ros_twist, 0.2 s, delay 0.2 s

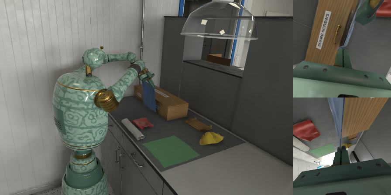R 586 -90 1161, 17 -65 -74, 97 -3 25, 2. L 639 136 1168, 26 -36 -90, -94 11 -32, 2. Base. Camera -532 -1219 1644, 64 69 -34, 74 -67 5

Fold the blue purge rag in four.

right_twist: {linear: {x: -0.095, y: 0.019, z: -0.058}, angular: {x: 0.01, y: 0.07, z: -0.07}}
right_gripper: {position: 0.000}
left_twist: {linear: {x: -0.093, y: 0.018, z: -0.059}, angular: {x: 0.02, y: 0.10, z: -0.03}}
left_gripper: {position: 0.000}
cmd_vel: {linear: {x: 0.000, y: 0.000}, angular: {z: 0.00}}
